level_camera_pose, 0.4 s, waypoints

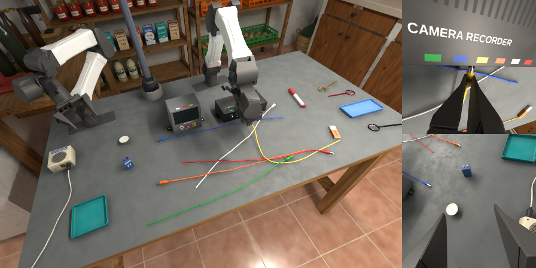R -424 452 504, 57 70 -42, -62 4 -78, 75. L 149 560 609, 32 94 13, 88 -35 31, 10. Camera 599, -4 73 68, 100 6 0
R394613376557570458438504422075 L537640402532594513588465531010

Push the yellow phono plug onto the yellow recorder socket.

L537640404531594514588466532000
